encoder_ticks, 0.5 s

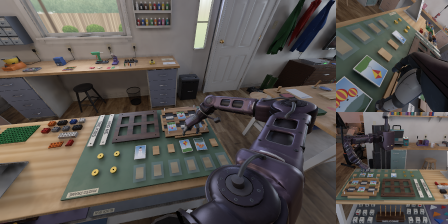R joints 61 94 -83 96 130 -59 -77, 339 -398 75, -8 4 -100, 47 88 0, 43, tips 13 1 104, 13 78 105, 5 36 62, -9 34 55, -18 33 50. Torso joints 637. Base. Camera 115 -57 567, 59 -48 -65, -63 -77 0
2745,3122,1105,3139,3529,1374,1170,43,13,1,104,13,78,105,5,36,62,-9,34,55,-18,33,50,637,0,0,2048

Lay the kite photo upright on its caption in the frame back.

2707,3098,1085,3203,3522,1409,1236,44,13,1,104,13,78,105,5,36,61,-9,34,55,-18,33,50,637,0,0,2048
